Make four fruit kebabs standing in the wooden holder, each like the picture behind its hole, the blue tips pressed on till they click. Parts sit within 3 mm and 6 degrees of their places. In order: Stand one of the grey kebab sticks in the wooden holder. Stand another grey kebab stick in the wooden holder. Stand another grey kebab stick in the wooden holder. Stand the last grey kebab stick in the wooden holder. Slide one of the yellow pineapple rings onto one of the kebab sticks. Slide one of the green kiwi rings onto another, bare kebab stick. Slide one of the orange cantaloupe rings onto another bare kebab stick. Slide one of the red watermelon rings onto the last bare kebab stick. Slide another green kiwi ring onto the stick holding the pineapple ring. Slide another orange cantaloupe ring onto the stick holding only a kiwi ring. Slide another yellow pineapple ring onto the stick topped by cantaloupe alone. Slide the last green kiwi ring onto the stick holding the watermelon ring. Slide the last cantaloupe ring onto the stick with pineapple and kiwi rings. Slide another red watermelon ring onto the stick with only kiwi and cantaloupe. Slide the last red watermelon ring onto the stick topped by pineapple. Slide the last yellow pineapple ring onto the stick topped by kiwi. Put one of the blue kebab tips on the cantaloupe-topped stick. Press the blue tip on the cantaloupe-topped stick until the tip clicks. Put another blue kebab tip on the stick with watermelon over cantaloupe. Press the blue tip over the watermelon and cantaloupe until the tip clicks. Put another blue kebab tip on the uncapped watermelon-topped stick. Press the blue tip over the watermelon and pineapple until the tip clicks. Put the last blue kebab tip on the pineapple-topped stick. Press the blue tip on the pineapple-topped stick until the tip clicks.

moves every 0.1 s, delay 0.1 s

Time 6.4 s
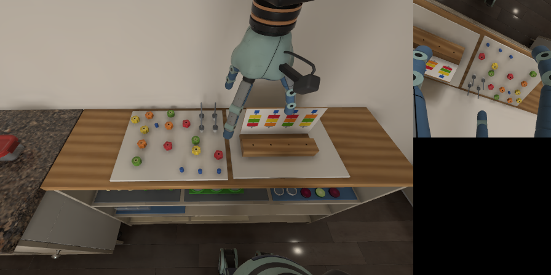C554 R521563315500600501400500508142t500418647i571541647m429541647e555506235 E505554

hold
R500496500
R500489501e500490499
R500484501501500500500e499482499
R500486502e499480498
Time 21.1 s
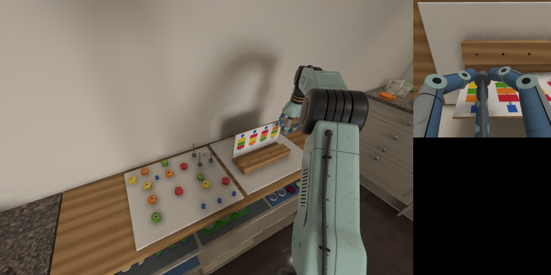C540 R595626412500600499400500506019t500483646i516509646m485509646e566554332 E473539

R501534501
R500522500
R500512500
R500505500
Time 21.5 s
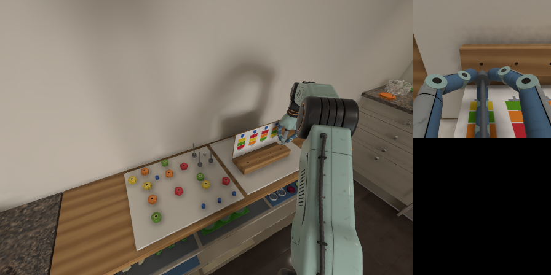C540 R596639413500600500400500506019t500483646i516509646m485509646e567557334 E473539

hold
hold
hold
R500502500
R501504500499500501500
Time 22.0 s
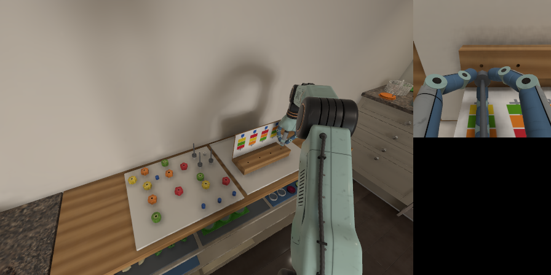C540 R596640413500600500400500506019t500483646i516509646m485509646e567557334 E473539

R501506501
R501506501
R500506500
R500505499
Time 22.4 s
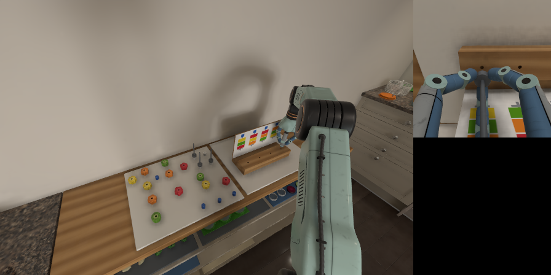C540 R596642414499600499400499506019t500483646i516509646m485509646e568559335 E473539

R500505500
R500506500
R500506500
R500506500
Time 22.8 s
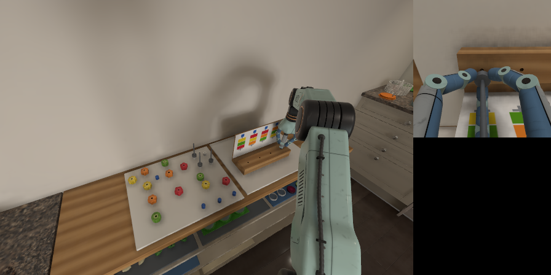C540 R596645413499600499400499506019t500483646i516509646m485509646e568559336 E473539

R500506500
R500505500
R500505500
R500505500
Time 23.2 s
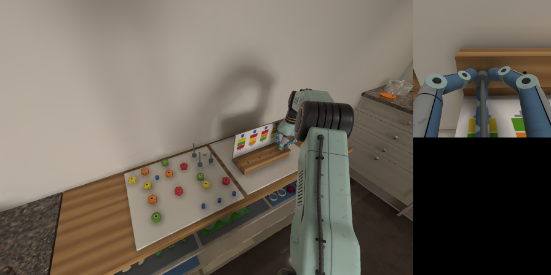C540 R596647413499600499400500506019t500483646i516509646m485509646e568560336 E473539

R500505500
R500503500
hold
hold
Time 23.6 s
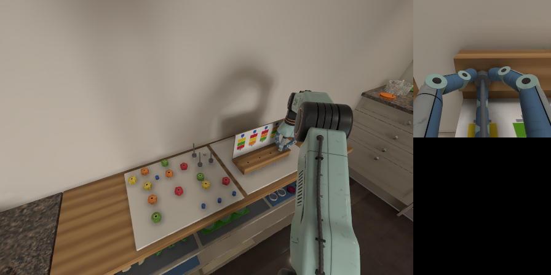C540 R596649414499600499400500506019t500483646i516509646m485509646e568561336 E473539

Rt500506498i492496497m507495497
R500499500t500502499i498499499m502499499
Rt500499500i501501500m499501500
R500498500t500497500i503502500m497502500
R500493500t500495500i504502500m496502500
